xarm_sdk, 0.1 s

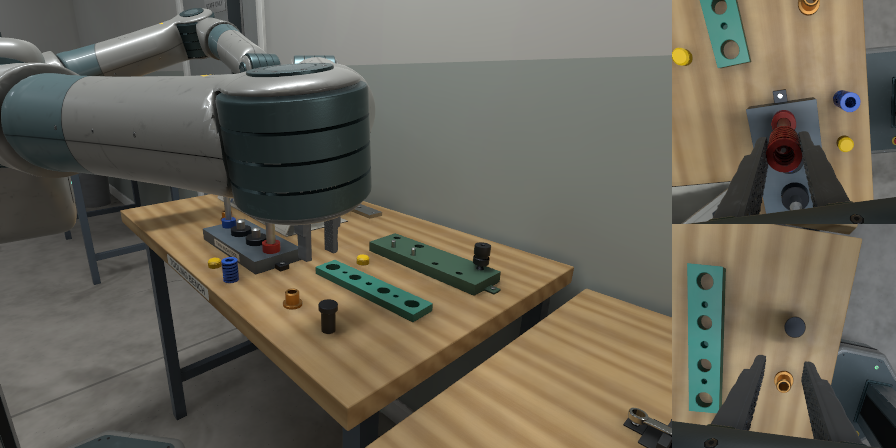R 435 -365 132, 0 0 -100, -100 -6 0, 42. L 479 -107 146, 0 0 -100, -100 -6 0, 35. Base. Camera 81 -902 399, 55 76 -33, 81 -59 0
right.set_servo_cartesian([435.0, -364.6, 132.1, -179.8, 0.0, -86.7])
right.set_gripper_position(281)
left.set_servo_cartesian([479.5, -107.3, 145.9, 180.0, 0.2, -86.7])
left.set_gripper_position(233)
base.move(0.0, 0.0, 0.0)

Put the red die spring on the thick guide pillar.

right.set_servo_cartesian([435.1, -364.6, 132.2, -179.8, 0.0, -86.7])
left.set_servo_cartesian([479.7, -107.7, 102.9, 180.0, 0.1, -86.6])
left.set_gripper_position(166)
base.move(0.2, 0.0, 0.0)
